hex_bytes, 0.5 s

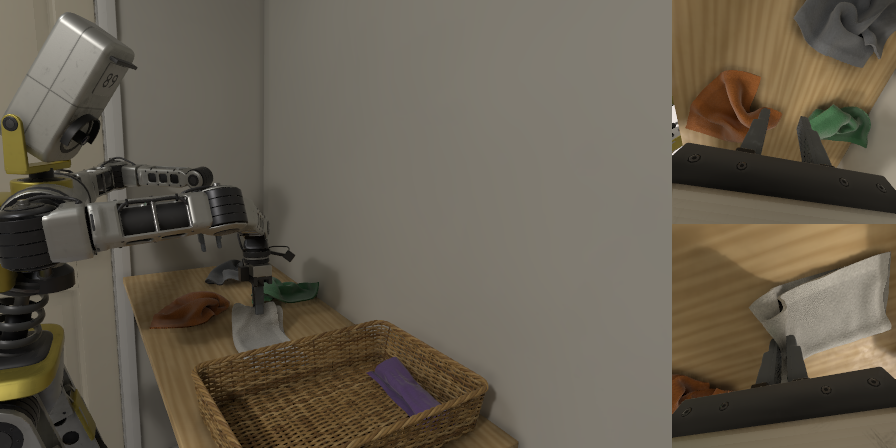R -181 456 1074, 6 99 -12, 42 -13 -90, 8. L -366 362 1319, 13 99 6, 86 -14 48, 37. Base. Camera 532, 1 21 98, 100 -4 0

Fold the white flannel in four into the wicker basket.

8079E9739926812810F46800800800800800800AAB800800800
